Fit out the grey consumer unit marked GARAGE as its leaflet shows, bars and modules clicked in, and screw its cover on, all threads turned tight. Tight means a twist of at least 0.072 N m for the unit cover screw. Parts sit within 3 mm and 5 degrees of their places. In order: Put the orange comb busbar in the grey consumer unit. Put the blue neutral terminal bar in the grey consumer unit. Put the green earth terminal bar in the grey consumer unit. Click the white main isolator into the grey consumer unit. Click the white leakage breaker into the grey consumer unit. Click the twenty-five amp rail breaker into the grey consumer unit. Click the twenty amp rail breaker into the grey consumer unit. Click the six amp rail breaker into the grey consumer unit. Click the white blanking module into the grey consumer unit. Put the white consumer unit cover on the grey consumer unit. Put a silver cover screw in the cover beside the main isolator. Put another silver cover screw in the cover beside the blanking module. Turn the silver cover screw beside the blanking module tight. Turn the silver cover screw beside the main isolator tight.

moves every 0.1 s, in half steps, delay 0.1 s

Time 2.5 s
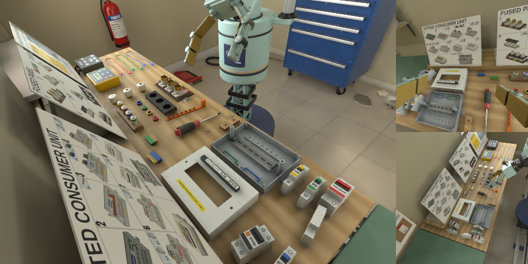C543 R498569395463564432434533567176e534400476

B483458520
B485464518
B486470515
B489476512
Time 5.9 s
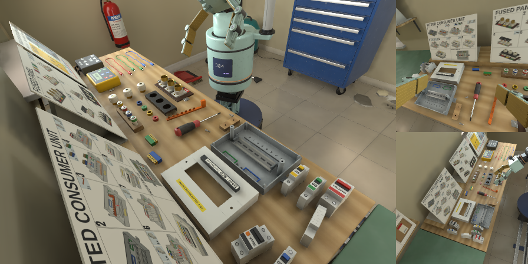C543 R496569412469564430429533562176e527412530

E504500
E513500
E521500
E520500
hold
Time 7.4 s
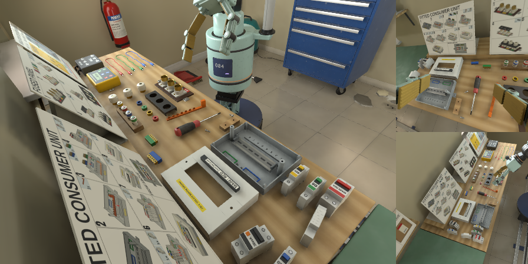C543 R494575412477574437436537567154e522413529

R489534512524504473491
R490530516526506474500
R489528519527506476491
R488528523528504477500
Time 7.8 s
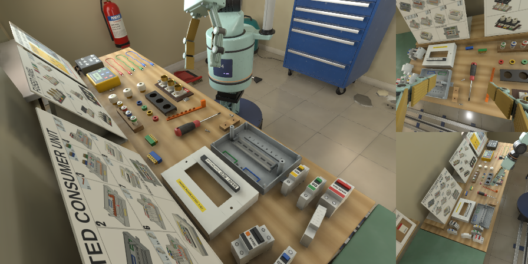C543 R492581415489586450444536575142e518414526

R489526524531504481492
R491522528532504482500
R491522528533504484492
R494518531536504487500
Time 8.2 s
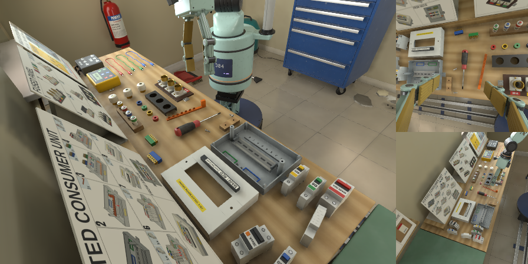C543 R490586420501595470452527583126e512417520

R495518532535504490493
R494516533536502494500
R494514531533502496500
R497508518523502500500
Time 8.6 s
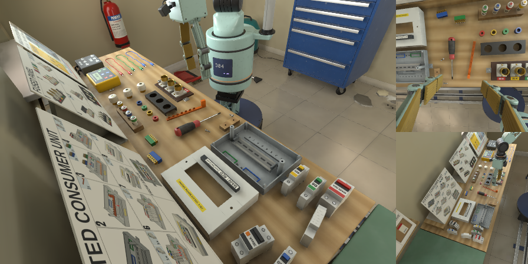C543 R488589427509599495456509589110e508421510

hold
hold
hold
hold
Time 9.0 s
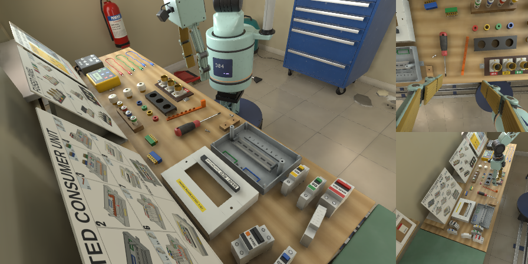C543 R488590429509599504457500590110e507424506

hold
R500526500500500500476
R498552501500500500460
R496568498500500500460
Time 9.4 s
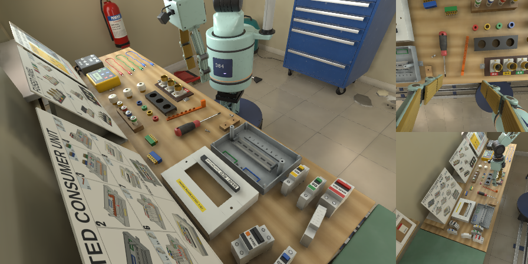C543 R488596429509599505456500590099e506426502

R497562500500500500460
R497562500500500500460
R497562500500500500460
R498564501498500501472
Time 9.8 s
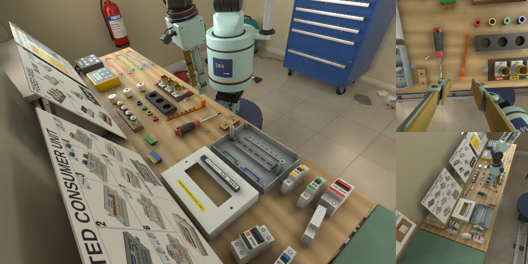C543 R487609429510599506456499590041e502432493

R498560501
R500538500
hold
hold
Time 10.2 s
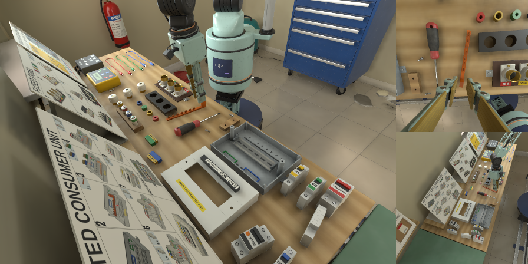C543 R487618429509599505456499590028e500436488

hold
R500514500
R500526500
R500532500
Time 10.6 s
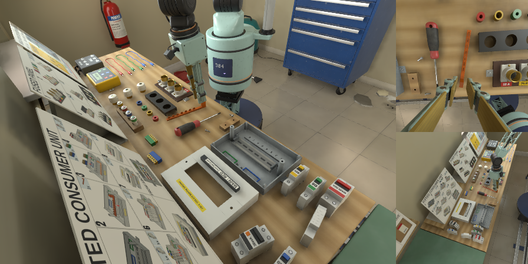C543 R487620430509599505456500590028e500436487

R501526502499500498500
R501516502
R500506500
hold
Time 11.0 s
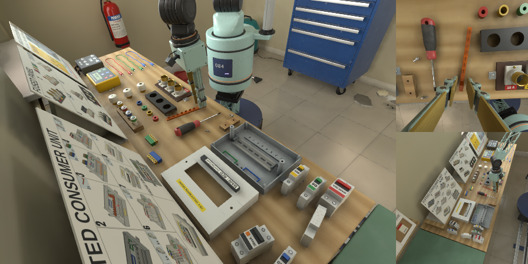C543 R487624430510599504456500590028e498439484

R500500500500502500486
hold
R500500500500500500500
hold
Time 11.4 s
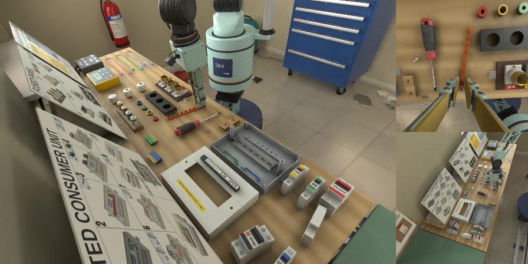C543 R487624430510599504457500590014e498439484

hold
R500500500500500500486
hold
hold
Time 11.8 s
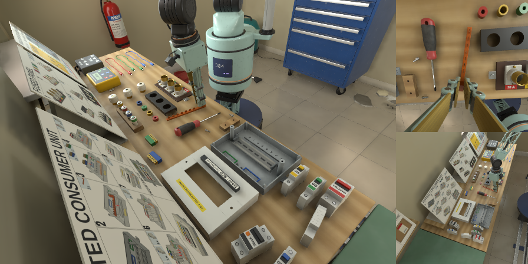C543 R487624430510599504457500590011e498439484

hold
hold
hold
R500454500
R502410499500504500500
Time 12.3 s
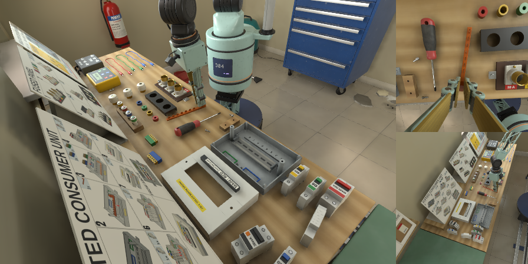C543 R487622429510599504457500590010e499437486

R508402494504522502500
R512432480507542502500
R517464473510556502500
R519484472509564505500
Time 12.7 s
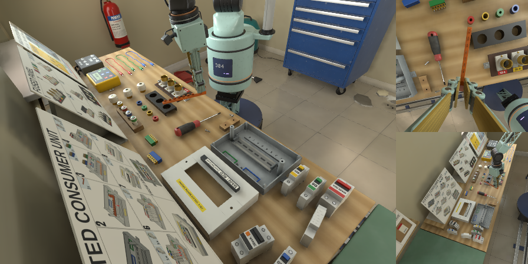C543 R489605426509599505483497598010e504431494

R520502471508568507500
R520504471507568505500
R520506471505568506500
R521506472505568506500
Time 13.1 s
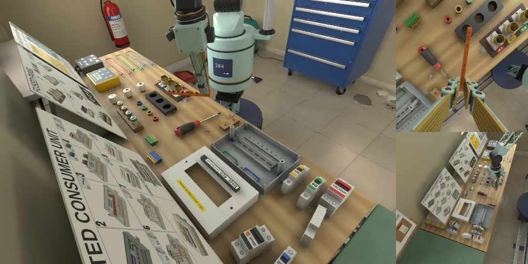C543 R493606421508599507527491596010e507432491

R521504472505568506500
R520504471503568507500
R520504471503568507500
R520506474503568507500
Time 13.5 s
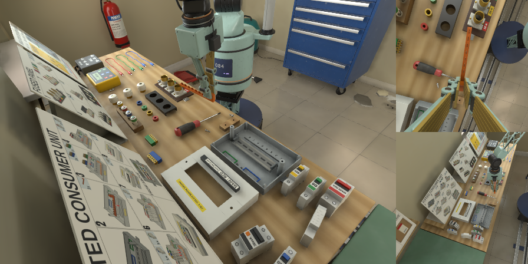C543 R498607415506600508571491570010e510435487

R520506474502568506500
R520504471502568506500
R520504471503568507500
R520504471503568507500
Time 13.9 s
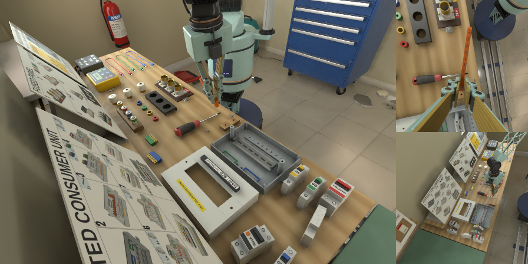C543 R502608408504600508598494520010e513438481

R521506472502568509500
R520506474502570509500
R520504471502570509500
R520504471501568507500
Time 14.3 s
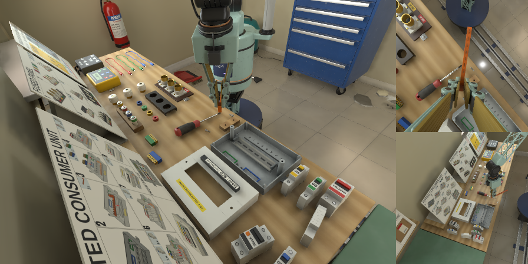C543 R507609402502600509595501468010e517441477

R521506472499568508500
R520504474499570508500
R520504471499570508500
R520504471499570508500
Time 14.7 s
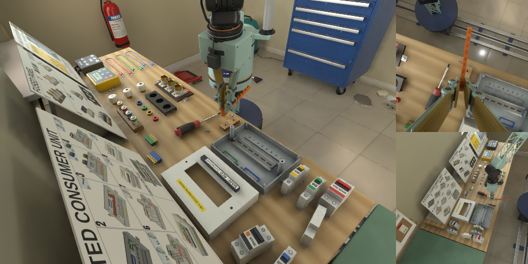C543 R511610396500600509566507426010e520444473

R520506471499568508500
R519506472499568508500
R520504474499570508500
R521504472498570510500
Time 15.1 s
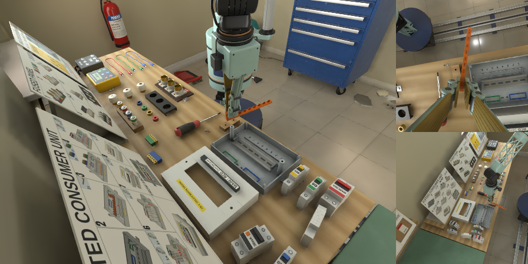C543 R515611391498600510527510404010e522446470

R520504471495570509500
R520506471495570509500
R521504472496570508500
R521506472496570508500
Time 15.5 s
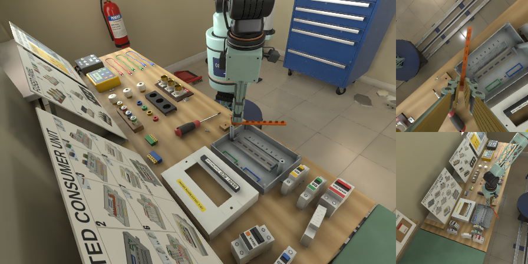C543 R520612384496599509468507406010e527450465

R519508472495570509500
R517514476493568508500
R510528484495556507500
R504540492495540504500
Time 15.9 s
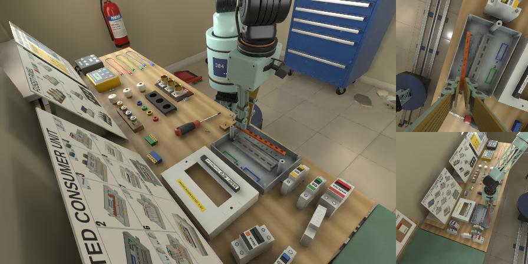C543 R523614380494599509430502429010e529453462

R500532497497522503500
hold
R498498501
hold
